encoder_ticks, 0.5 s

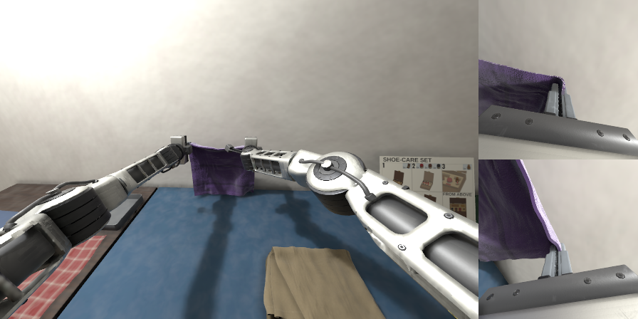R joints 90 -5 -131 31 -152 34 18, 796 -77 1097, 98 -9 -20, 19 -2 98, 3. L joints 76 14 -72 29 -164 10 147, 822 207 1098, 98 -9 -19, 19 -2 98, 3. Torso joints 483. Base. Head -2 28. Camera 131 -3 1384, 88 -3 -47, -4 -100 0
3071,1988,561,2396,318,2440,2252,3,2912,2206,1224,2377,177,2166,3720,3,483,0,0,2048,2025,2366

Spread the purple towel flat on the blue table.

3100,2041,555,2567,286,2522,2314,0,2756,2239,1541,2562,179,2286,3430,0,484,0,0,2048,2025,2367
